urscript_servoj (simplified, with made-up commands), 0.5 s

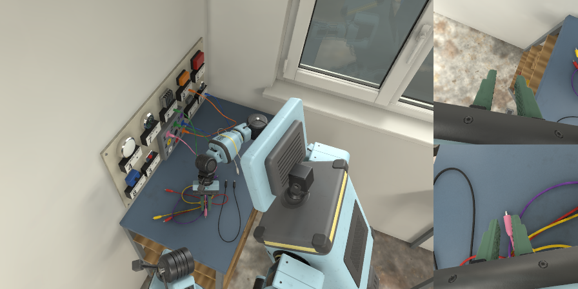R joints 120 24 -90 96 111 -66 -49, 471 26 49, -23 50 -84, 90 43 1, 18. L joints 130 72 -51 114 90 -115 48, 450 416 294, 41 9 -91, 18 -98 -1, 28. Torso joints 312. Base. Camera 177 586 1279, 25 -57 -78, -91 -42 1
right: servoj([2.0973, 0.4205, -1.5644, 1.6793, 1.9354, -1.1479, -0.8551])
right: rq_move(213)
left: servoj([2.2634, 1.2584, -0.8859, 1.9945, 1.5718, -2.0153, 0.8454])
left: rq_move(190)
set_torso([0.312])
set_base([0.000, 0.000, 0.0000])

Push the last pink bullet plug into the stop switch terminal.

right: servoj([2.0348, 0.4243, -1.5714, 1.6666, 1.9095, -1.1195, -0.9023])
set_base([0.000, 0.000, 0.0001])
